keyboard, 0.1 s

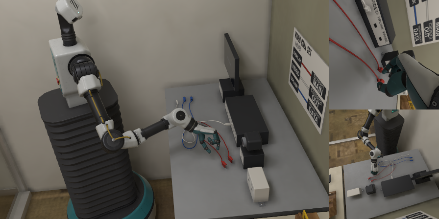R 110 1137 1286, 25 85 -47, 96 -14 26, 14, tips 15 26 124, 15 67 125, 6 43 74, -10 40 66, -22 38 60. Base. Camera 1192, -6 57 82, 100 10 0

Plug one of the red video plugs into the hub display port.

> a1 f2 s4 k4 q3 x1
